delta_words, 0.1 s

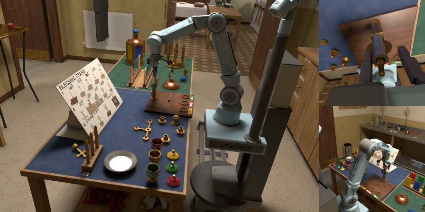R 1 537 1365, 0 100 0, 17 0 99, 44. Base. Camera 731, 3 48 88, 100 -6 0

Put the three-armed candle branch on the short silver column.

R up 10 near 2 B500500500
